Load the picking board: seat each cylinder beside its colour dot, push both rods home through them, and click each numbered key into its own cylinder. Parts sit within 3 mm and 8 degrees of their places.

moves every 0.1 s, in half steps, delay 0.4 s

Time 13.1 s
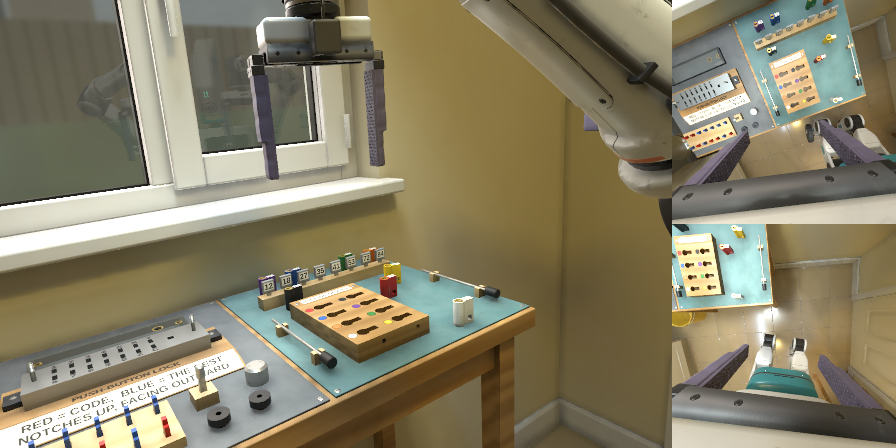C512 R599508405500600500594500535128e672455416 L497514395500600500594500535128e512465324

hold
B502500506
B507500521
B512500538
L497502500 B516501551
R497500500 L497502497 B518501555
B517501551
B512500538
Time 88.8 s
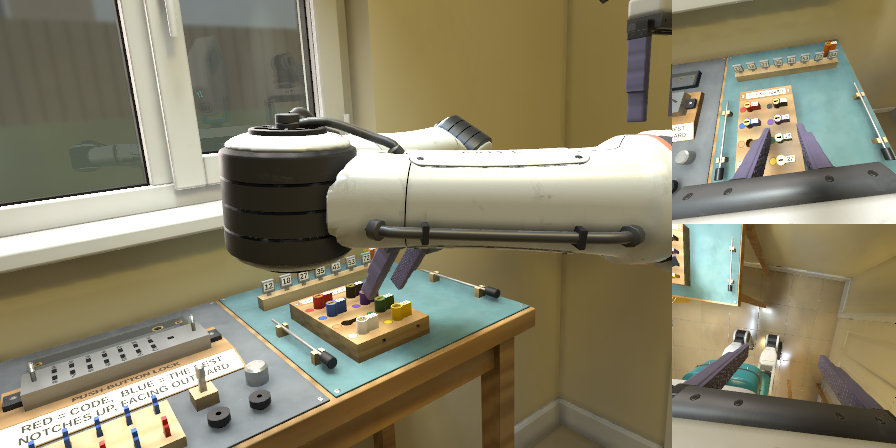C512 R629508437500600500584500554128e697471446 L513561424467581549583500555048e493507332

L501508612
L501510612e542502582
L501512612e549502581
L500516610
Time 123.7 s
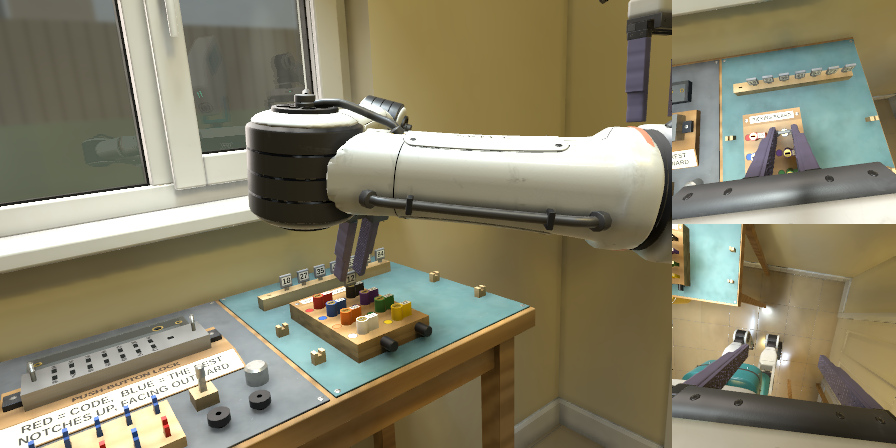C512 R629508437500600500584500554128e697471446 L501558434478591535584500555027e495504340

L409536556
L423534548503500503500
L449526531
L473514515
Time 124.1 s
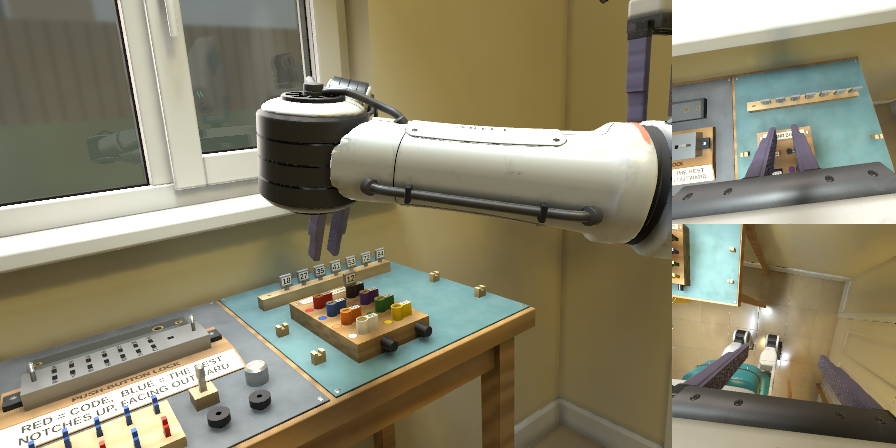C512 R629508437500600500584500554128e697471446 L488554442478591534584500555027e496504344

hold
hold
hold
hold
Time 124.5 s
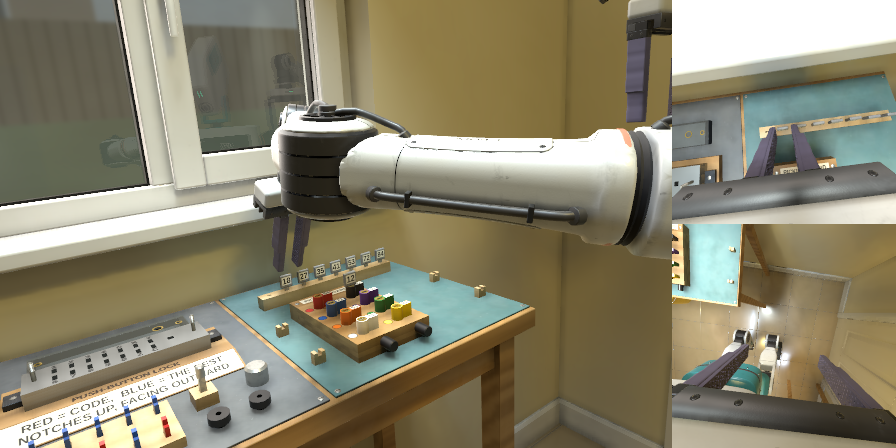C512 R629508437500600500584500554128e697471446 L473561451478591535584500555027e499508354

hold
hold
L499506501
L500514503
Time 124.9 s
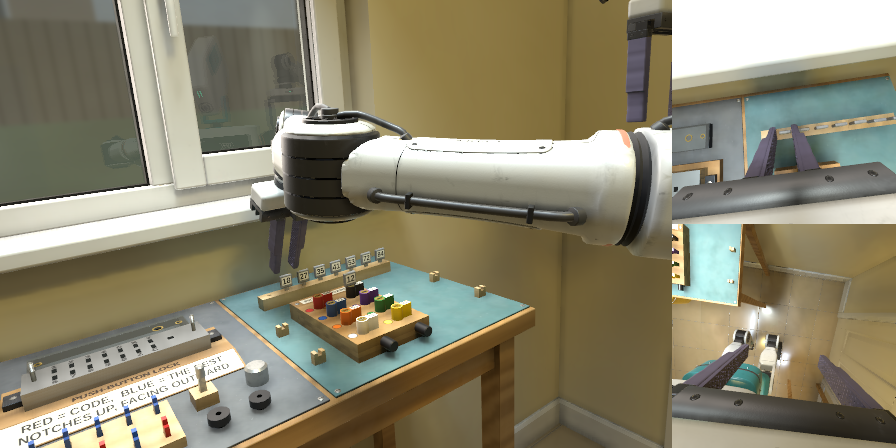C512 R629508437500600500584500554128e697471446 L472562452477591536584500555027e499508354

L500530503e500504503
L500540500
L500528500
hold
L500500500
hold
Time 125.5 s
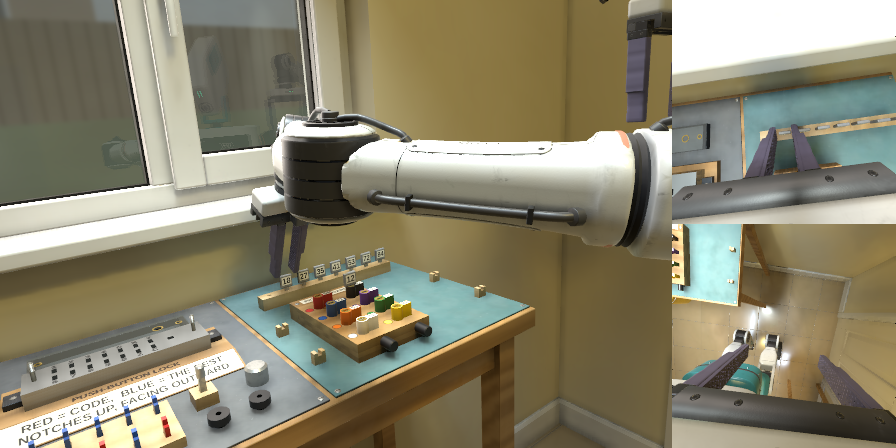C512 R629508437500600500584500554128e697471446 L471566452477591535584500555027e499510354

L500500500500500500473
hold
hold
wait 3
L500496500
